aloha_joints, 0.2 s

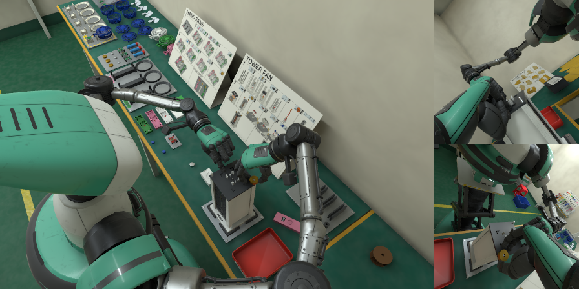R joints 106 42 -91 93 133 -88 -82, 425 -88 251, 2 1 -100, -70 72 -1, 29, tips 15 24 124, 24 69 126, 6 68 125, -10 40 65, -22 39 59. L joints 62 61 -66 121 147 -36 -77, 378 -1 239, 0 -71 -71, 2 71 -71, 0, tips 21 -44 80, 17 -50 125, 6 -43 75, -10 -40 66, -22 -39 60. Torso joints 247. Base. Camera 117 -419 985, 31 53 -79, 83 -55 -4
[1.084, 1.071, -1.152, 2.104, 2.558, -0.634, -1.339, 0.00, 0.021, -0.044, 0.080, 0.017, -0.050, 0.125, 0.006, -0.043, 0.075, -0.010, -0.040, 0.066, -0.022, -0.039, 0.060, 1.843, 0.727, -1.591, 1.629, 2.316, -1.531, -1.431, 0.30, 0.015, 0.024, 0.124, 0.024, 0.069, 0.126, 0.006, 0.068, 0.125, -0.010, 0.040, 0.065, -0.022, 0.039, 0.059, 0.247, 0.000, 0.000, 0.000]

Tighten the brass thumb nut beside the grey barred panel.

[1.084, 1.064, -1.161, 2.099, 2.547, -0.630, -1.338, 0.00, 0.022, -0.044, 0.080, 0.017, -0.049, 0.124, 0.006, -0.043, 0.075, -0.010, -0.040, 0.067, -0.022, -0.039, 0.060, 1.848, 0.587, -1.611, 1.493, 2.328, -1.760, -1.753, 0.29, 0.014, 0.025, 0.124, 0.024, 0.069, 0.126, 0.006, 0.068, 0.125, -0.010, 0.040, 0.065, -0.021, 0.039, 0.059, 0.246, 0.000, 0.000, 0.000]
